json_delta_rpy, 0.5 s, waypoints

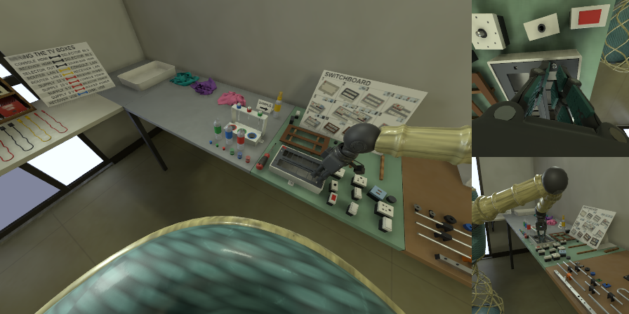R 561 -192 59, 7 11 -99, -82 58 0, 15. Base. Camera 122 23 602, 60 20 -77, 31 -95 0

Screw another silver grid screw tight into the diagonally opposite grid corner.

{"arm": {"position": {"x": -14.0, "y": 3.9, "z": -2.0}, "rotation": {"roll": 0.0, "pitch": -0.1, "yaw": 46.4}}, "base": {"forward": 0.1, "left": 0.0, "turn_left": 0.0}}
